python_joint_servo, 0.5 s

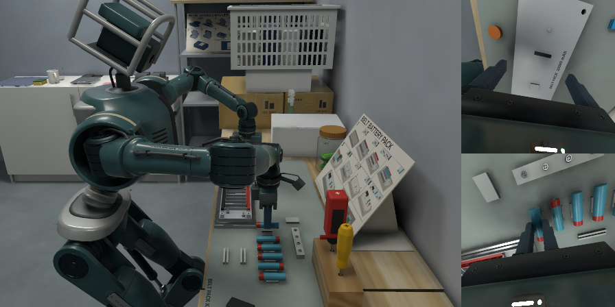R joints 98 27 -111 105 -88 72 -101, 422 -82 49, 1 -1 -100, -5 -100 1, 17. L joints 109 74 -124 120 87 -74 132, 366 334 47, 0 0 -100, 100 -5 0, 110. Torso joints 294. Base. Camera 355 -1007 643, -4 92 -38, 100 3 -1
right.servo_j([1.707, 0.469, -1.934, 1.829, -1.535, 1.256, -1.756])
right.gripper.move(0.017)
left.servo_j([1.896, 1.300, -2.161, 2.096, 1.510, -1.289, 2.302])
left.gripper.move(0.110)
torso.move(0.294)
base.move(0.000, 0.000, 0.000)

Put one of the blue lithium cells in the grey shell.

right.servo_j([1.781, 0.332, -1.898, 1.836, -1.454, 1.285, -0.814])
right.gripper.move(0.011)
left.servo_j([1.893, 1.299, -2.163, 2.095, 1.507, -1.285, 2.303])
torso.move(0.295)
